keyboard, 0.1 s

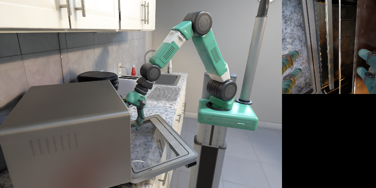R -71 392 732, -44 88 -19, -83 -48 -27, 105, tips 18 -61 146, 18 61 147, -18 61 147, -18 -61 147. Camera 587, 0 33 94, 100 0 0

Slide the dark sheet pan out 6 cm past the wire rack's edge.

> a5 f5 s2
